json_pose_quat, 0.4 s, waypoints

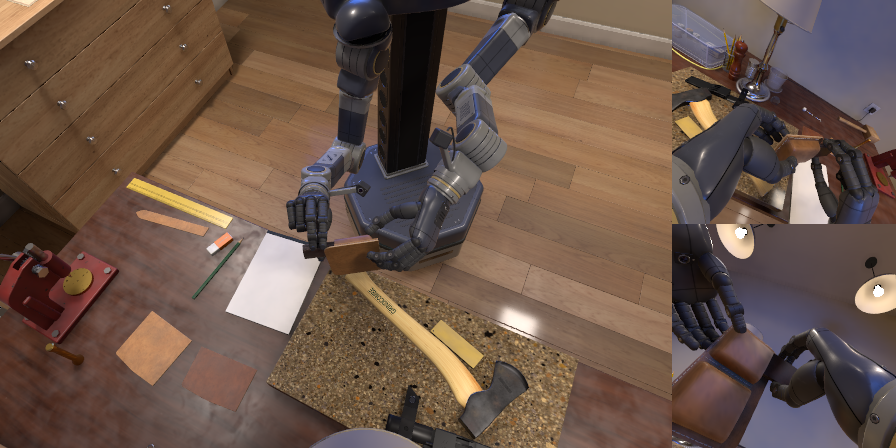R 533 -453 955, 96 -27 -7, 7 -2 100, 33, tips 15 24 124, 23 71 125, 6 72 125, -10 43 56, -22 42 51. L 560 -363 968, -23 -86 -45, -97 22 7, 32, tips 15 -26 123, 21 -72 125, 4 -73 124, -12 -75 122, -28 -77 109. Camera 907 -488 1633, -52 10 -85, 30 95 -8
{"right": {"position": [0.533, -0.453, 0.955], "rotation": [0.544, 0.583, 0.442, 0.411], "gripper": 0.033, "thumb": [0.015, 0.024, 0.124], "index": [0.023, 0.071, 0.125], "middle": [0.006, 0.072, 0.125], "ring": [-0.010, 0.043, 0.056], "little": [-0.022, 0.042, 0.051]}, "left": {"position": [0.560, -0.363, 0.968], "rotation": [0.429, 0.548, -0.651, 0.303], "gripper": 0.032, "thumb": [0.015, -0.026, 0.123], "index": [0.021, -0.072, 0.125], "middle": [0.004, -0.073, 0.124], "ring": [-0.012, -0.075, 0.122], "little": [-0.028, -0.077, 0.109]}}

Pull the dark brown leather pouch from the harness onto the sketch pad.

{"right": {"position": [0.532, -0.453, 0.955], "rotation": [0.544, 0.585, 0.440, 0.410], "gripper": 0.018, "thumb": [0.016, 0.043, 0.119], "index": [0.023, 0.063, 0.123], "middle": [0.006, 0.064, 0.122], "little": [-0.021, 0.041, 0.051]}, "left": {"position": [0.555, -0.379, 0.958], "rotation": [0.425, 0.552, -0.653, 0.296], "gripper": 0.040, "thumb": [0.015, -0.019, 0.124], "index": [0.021, -0.074, 0.126], "middle": [0.004, -0.075, 0.125]}}
